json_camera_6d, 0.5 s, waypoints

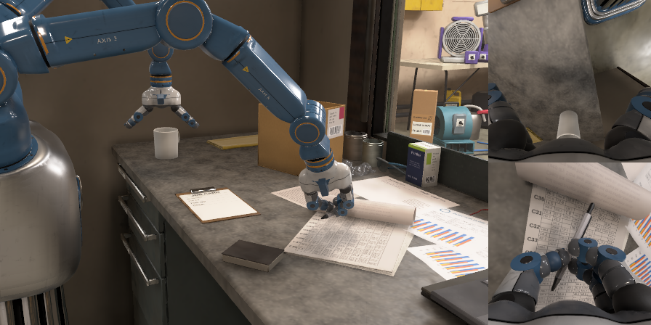R 194 93 1147, 32 78 53, 94 -17 -30, 0, tips 0 -11 108, 15 7 111, -16 9 112. L -233 -102 1506, -1 96 27, -98 3 -17, 115, tips 0 91 100, 15 -91 103, -15 -90 104. Camera 464, 1 -96 -27
{"right": {"position": [0.194, 0.093, 1.147], "rotation": [0.146, -0.597, 0.789, 0.937, -0.173, -0.305], "gripper": 0.000, "thumb": [0.000, -0.011, 0.108], "index": [0.015, 0.007, 0.111], "middle": [-0.016, 0.009, 0.112]}, "left": {"position": [-0.233, -0.102, 1.506], "rotation": [0.176, 0.264, -0.948, -0.984, 0.034, -0.173], "gripper": 0.115, "thumb": [0.000, 0.091, 0.100], "index": [0.015, -0.091, 0.103], "middle": [-0.015, -0.090, 0.104]}}

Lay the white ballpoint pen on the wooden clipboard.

{"right": {"position": [0.080, 0.048, 1.233], "rotation": [-0.354, -0.547, 0.758, 0.930, -0.288, 0.227], "gripper": 0.000, "thumb": [0.000, -0.010, 0.107], "index": [0.015, 0.008, 0.111], "middle": [-0.014, 0.007, 0.111]}, "left": {"position": [-0.233, -0.102, 1.506], "rotation": [0.176, 0.264, -0.948, -0.984, 0.035, -0.173], "gripper": 0.115, "thumb": [0.000, 0.092, 0.100], "index": [0.016, -0.091, 0.102], "middle": [-0.015, -0.091, 0.102]}}
